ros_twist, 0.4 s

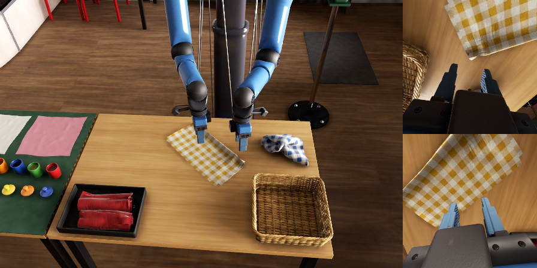R 489 -47 134, 6 2 -100, 94 33 6, 43. L 504 120 134, 6 2 -100, -94 -33 -7, 44. Base. Camera 1449 165 1156, -68 -15 -72, -18 98 -3

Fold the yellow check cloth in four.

right_twist: {linear: {x: 0.094, y: 0.071, z: 0.011}, angular: {x: -0.04, y: 0.04, z: 0.44}}
right_gripper: {position: 0.046}
left_twist: {linear: {x: 0.001, y: 0.009, z: 0.012}, angular: {x: -0.03, y: 0.06, z: 0.44}}
left_gripper: {position: 0.047}
cmd_vel: {linear: {x: 0.000, y: 0.000}, angular: {z: 0.000}}
